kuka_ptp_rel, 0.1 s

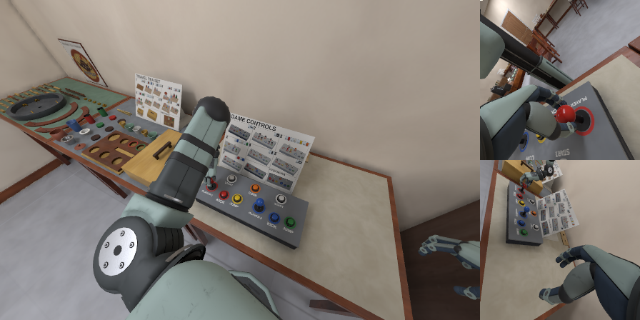R joints 146 78 63 126 67 -24 -81, 392 -258 1133, 0 1 -100, 65 76 0, 53, tips 13 6 105, 20 72 105, 5 72 105, -8 34 55. L joints 109 13 -43 82 -66 -56 -139, 363 391 917, 0 1 -100, 85 53 0, 31, tips 13 -17 105, 20 -60 106, 5 -61 106, -8 -36 47. Torso joints 790. Base. Head 36 49. Camera 117 45 1520, 53 39 -76, 59 -81 0

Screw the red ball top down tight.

R: PTP_REL {A1 -0.01, A2 0.08, A3 -0.03, A4 -0.07, A5 0.04, A6 -0.02, A7 -0.14}
L: PTP_REL {A1 2.36, A2 4.32, A3 1.83, A4 1.67, A5 1.59, A6 2.29, A7 6.90}
L: GRIP(33.5)
L: SET_thumb({thumb_x -0.1, thumb_y 2.2, thumb_z 0.4})
L: SET_index({index_x -0.2, index_y -2.1, index_z 0.0})
L: SET_middle({middle_x 0.0, middle_y -1.9, middle_z 0.0})
